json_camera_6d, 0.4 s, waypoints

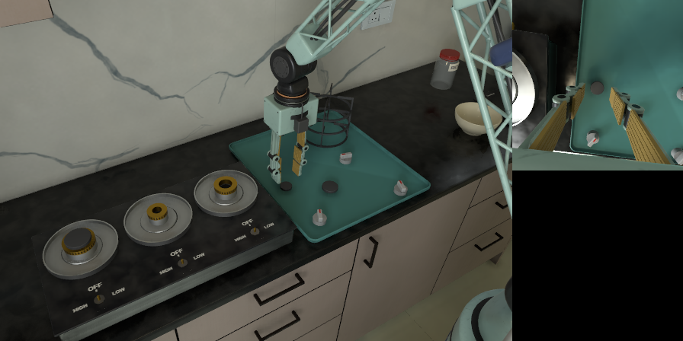R 89 -1 1252, 0 77 64, 87 -32 38, 58. Camera 1737, -1 -76 -65
{"arm": {"position": [0.089, -0.001, 1.252], "rotation": [-0.498, -0.557, 0.665, 0.867, -0.320, 0.381], "gripper": 0.058}}

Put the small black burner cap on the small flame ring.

{"arm": {"position": [0.088, 0.029, 1.275], "rotation": [-0.498, -0.560, 0.662, 0.867, -0.328, 0.375], "gripper": 0.058}}
